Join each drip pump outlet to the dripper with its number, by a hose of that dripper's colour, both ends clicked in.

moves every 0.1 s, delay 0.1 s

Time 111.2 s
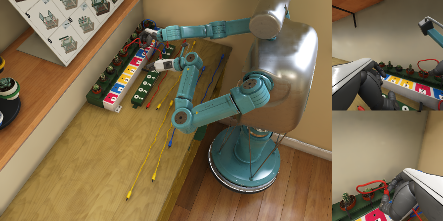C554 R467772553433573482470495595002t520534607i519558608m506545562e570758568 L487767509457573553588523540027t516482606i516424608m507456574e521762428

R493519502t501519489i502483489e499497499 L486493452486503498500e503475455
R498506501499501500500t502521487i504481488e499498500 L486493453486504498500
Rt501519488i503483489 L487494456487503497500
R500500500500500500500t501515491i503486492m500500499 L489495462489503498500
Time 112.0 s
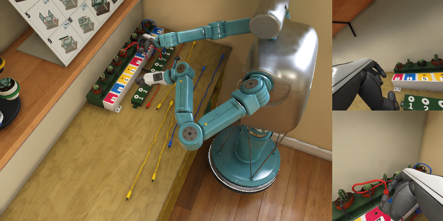C554 R464779554432571483472496596002t520534607i519558608m506545562e570758567 L478763480463587532592529526027t516482606i516424608m507456574e525747400

hold
hold
R493504492e495493492 L500500500
R487509485e491488483
R487512484e491488480
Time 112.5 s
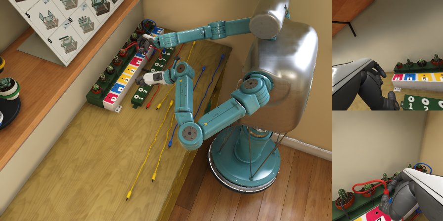C554 R463779552432571483472497596002t520534607i519558608m506545562e569756566 L478763480463587532592529526027t516482606i516424608m507456574e525747400

R490514487e493490482
R494515493e496495488
R497513498500500501500e499499495
R500509500
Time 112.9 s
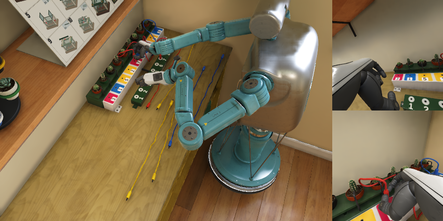C554 R458785547431571483472496596002t520534607i519558608m506545562e566752558 L478763480463587532592529526027t516482606i516424608m507456574e525747400

R501503500500500500500
hold
hold
R499502500
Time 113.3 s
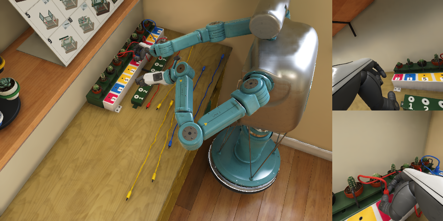C554 R458787547431570483472496596002t520534607i519558608m506545562e566753558 L478763480463587532592529526027t516482606i516424608m507456574e525747400

R499504500
R500506500e499497500
R500507500e499497501
R500505500e499499500
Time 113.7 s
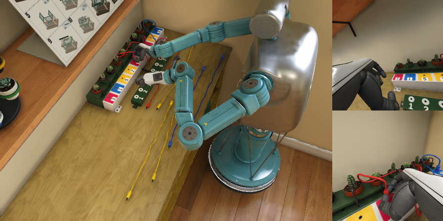C554 R458789547431570483472496596002t520534607i519558608m506545562e566752558 L478763480463587532592529526027t516482606i516424608m507456574e525747400

Rt499512494i502489494
Rt499514492i502487493
Rt499516491i502485491
Rt500518489i502484489
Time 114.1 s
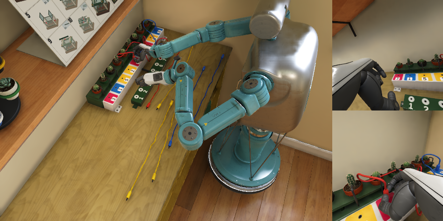C554 R458789547431570483472496596002t520534606i521558608m506545562e565752558 L479763480463587532592529526027t516482606i516424608m507456574e525747400

Rt501519488i502482488
Rt502520487i503481487
hold
hold
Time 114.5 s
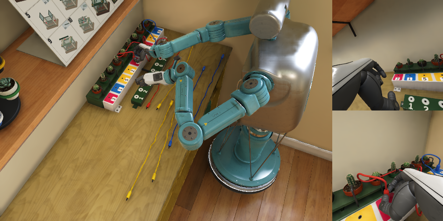C554 R458789547431570483472496596002t520534607i518558608m506545562e565752558 L478763480463587532592529526027t516482606i516424608m507456574e525747400

R500507499
R500510499
R501512499e500500498
R501512498e499498498
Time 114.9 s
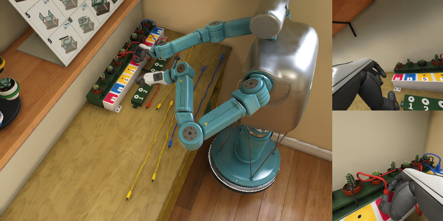C554 R458790547431570483472496596002t521534607i518558608m506545562e566752558 L479763480463587532592529526027t516482606i516424608m507456574e525747400

R500511499
R500511498
R500510498
R501511498
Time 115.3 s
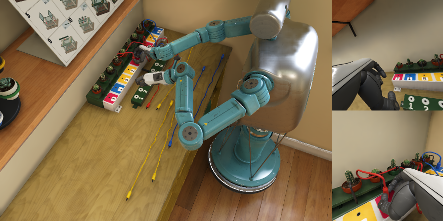C554 R458792547431570483472495596002t522535606i518558608m506545562e565751557 L479763480463587532592529526027t516482606i516424608m507456574e525747400

R501512498t497520488
hold
R501510498 L499501500
R501505498
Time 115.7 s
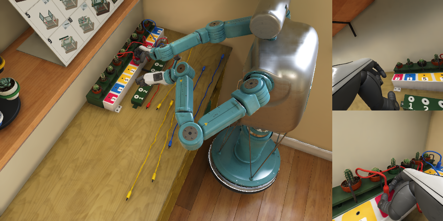C554 R458793547431570483472495596001t523535606i518558608m506545562e565752557 L479763480463587532592529526027t516482606i516424608m507456574e525747400

hold
hold
R501502499t498515491i503485490
Rt499505497i501494497
R500501498t500499500i500501500
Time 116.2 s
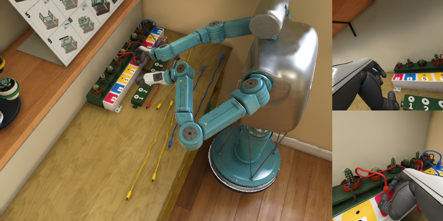C554 R458794547431570483472496596001t522535606i519558608m506545562e565752557 L478763480463587532592529526027t516482606i516424608m507456574e525747400

R500500499t500498500
R499495499t500497501i499502500e497492502
R497490499t500497500i499502500
R498491500t499495500i499506499m500499502
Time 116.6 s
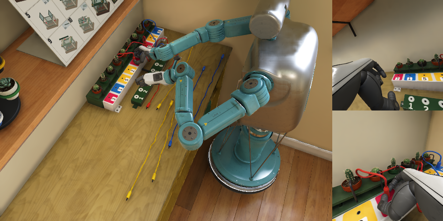C554 R458792547431570483472496596005t522533607i518560609m506545562e565751557 L478763480463587532592529526027t516482606i516424608m507456574e525747400

R500497500t498496500m500499505
Rt497498500i500503499m500500506
Rt497499500m500500506
Rm500500506
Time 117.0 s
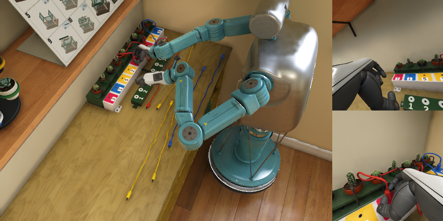C554 R458791547431571483472496596011t520529606i518565607m506545568e565749557 L478763480463587532592529526027t516482606i516424608m507456574e525747400

Rt498500500m500499505
R500500500t499503500i500498500m500499504
R500498500t499505500i500495500
R501497500
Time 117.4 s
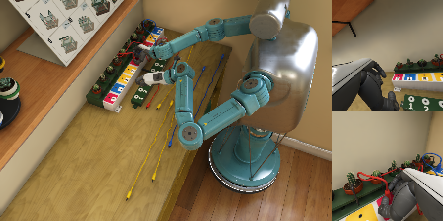C554 R458790547431571483472496596009t518530606i518565607m506543574e565749557 L478763480463587532592529526027t516482606i516424608m507456574e525747400

R501498500t500503500i501495500
Ri500495500
Rt500501500i500495500
Rt500498500i500499500
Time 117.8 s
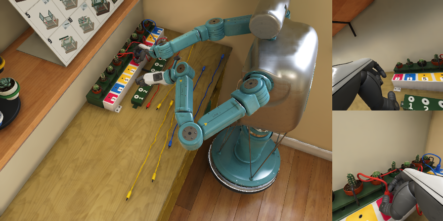C554 R458790547431571483472496596002t517534606i518559608m506543574e565749558 L478763480463587532592529526027t516482606i516424608m507456574e525747400

R500504499t501505497i501494496m500500499
R500507499t502513492i503487491m500500497
R500508499t503519489i504483489
R500509498t502518490m500500497
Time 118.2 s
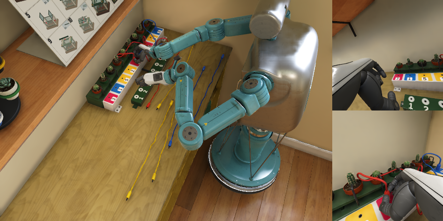C554 R458790547431570483472496596002t518534605i518558607m506543572e565749558 L479763480463587532592529526027t516482606i516424608m507456574e525747400

R500511498t502519489i504482489m500500497
R500511498m500500497
R501511498m500500497
hold
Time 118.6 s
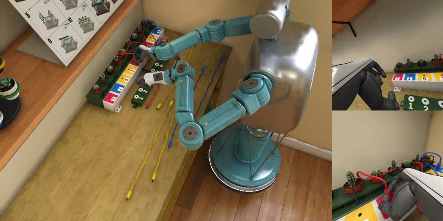C554 R458791547430570483472495596001t520535605i518559607m506543569e565750557 L479763480463587532592529526027t516482606i516424608m507456574e525747400

R500510499m500500497
R499506499
Rm500500497
R499505498
hold
Rm500501499
R499506498
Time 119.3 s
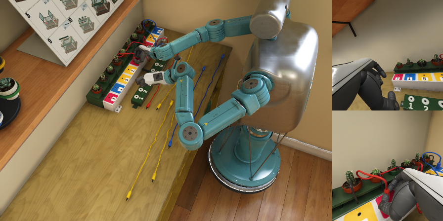C554 R458792547431570483473496596002t520535605i518559607m506544564e565750557 L479763480463587532592529526027t516482606i516424608m507456574e525747400

R499508499
R499511499
R499513499
R499514499
R499512499
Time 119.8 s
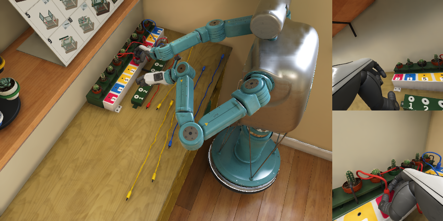C554 R458792547430570483472495596002t521535605i518559607m506544563e565750557 L479763479463587532592529526027t516482606i516424608m507456574e525747400

R499509499
hold
hold
R499505499t500514493i503486493 L498503502493502498500t500498500i500503500
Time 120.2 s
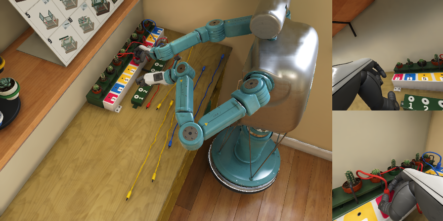C554 R458792547431570483472496596002t521535605i518559607m506544563e565750557 L479763480463587532592529526027t516482606i516424608m507456574e525747400

R499502499t500505498i501495498 L497505505486505496500t501492500i501508500
R499502499t500499500i500501500 L497506506484506495500t500495500i500502499
R500500499t500498500 L497506505484506495500t501492498i501507497m500500498
R505494500t500497500i500502500 L497506505484506495500t501500500i500504500m499500500
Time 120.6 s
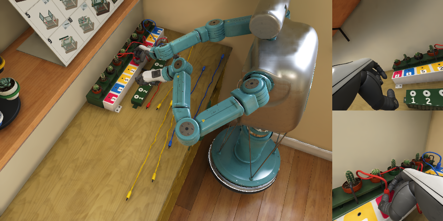C554 R458792547431570483472496596003t521534605i518559607m506544563e565750557 L478765481470594517595528514019t516477606i517429607m507456574e522746404

R511486503t500497500i500502500e503495523 L498505506483506495500
R515473505t499494502i499506500m500500502e503490530 L499505506483506495500t500500501i500502502m500500501
R516466505501499499500t498490501i499512500m500499506e503487529 L499505506484506495500t500497500
R511471503506496495500t496489501i498514500m500500506e501484518 L498506505484506496500i500501500
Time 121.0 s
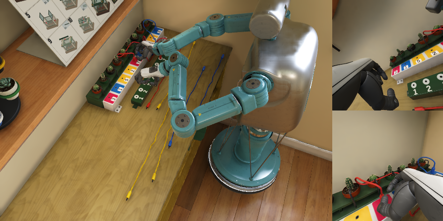C554 R463783548431570483472496596010t520529606i518564607m506544564e566748566 L478768482477597495597523499016t517475606i517433608m506457574e518744412

R506479502510493492500t496491501m500500506 L498506505484507496500t501492498i502509497m500500498
R504484503512491490500t497494500m500500505 L498506505483506495500t500499500i500501500m499500500
R503486505513491489500m500500504 L498506506483506495500t500497499i500504498m500500499
R502487508513491489500t500499499m500500503 L498506506484506495500t500502501i499496501m500500501
